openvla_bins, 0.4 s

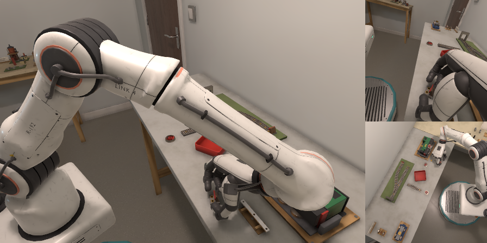R 75 211 624, -32 78 54, -21 -62 76, 21, tips 24 37 155, 24 96 157, 9 62 105, -14 57 94, -31 56 85. Base. Camera 541, -8 -84 -54

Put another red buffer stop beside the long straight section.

128 130 141 130 153 145 39 128 128 128 128 128 128 128 128 128 128 128 128 128 128 128 128 128 128
